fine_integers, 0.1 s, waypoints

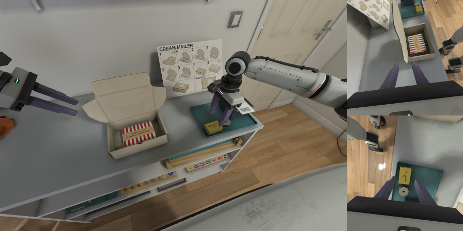R 455 -336 93, 0 0 -100, 100 3 0, 68. L 593 231 203, 11 -57 -81, -99 -5 -10, 45. Base. Head -18 48. Camera 145 -24 543, 64 -21 -74, -31 -95 0
45524,-33575,9335,21867,22552,63,6777,59294,23098,20312,19295,-18916,7130,4507,0,0,0,-3128,8395

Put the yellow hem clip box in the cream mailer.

45508,-33562,9347,21858,22537,33,6777,59284,23085,20280,19327,-18912,7108,4507,0,-2,-6,-3085,8381
